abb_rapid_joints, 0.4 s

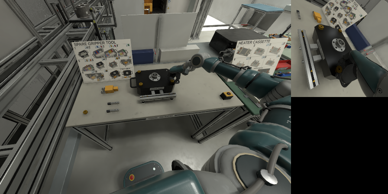R joints 77 76 -84 93 99 -48 -19, 552 -349 954, 0 2 -100, 86 51 1, 10, tips 9 29 125, 20 63 126, 7 45 70, -10 42 62, -22 40 56. Torso joints 707. Base. Head -17 52. Camera 124 -27 1422, 59 -18 -79, -29 -96 0
MoveAbsJ [76.6,76.0,-83.6,93.1,98.8,-47.7,-18.9], vmax, fine, tool0;
g_MoveTo 9.8;
Set_thumb [9.4,29.0,124.5];
Set_index [20.2,62.8,125.6];
Set_middle [6.6,44.9,70.1];
Set_ring [-10.3,41.6,62.4];
Set_little [-21.8,40.2,56.0];
Set_torso [707.3];
Set_base [0.0,0.0,0.0];
Set_head [-16.9,52.0];

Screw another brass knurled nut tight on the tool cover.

MoveAbsJ [76.6,76.1,-83.6,93.1,98.8,-47.5,-18.9], vmax, fine, tool0;
g_MoveTo 13.8;
Set_thumb [14.7,25.5,124.4];
Set_index [15.7,67.9,125.5];
Set_ring [-10.3,41.6,62.6];
Set_little [-21.0,40.3,55.1];
Set_base [0.2,-0.1,0.0];
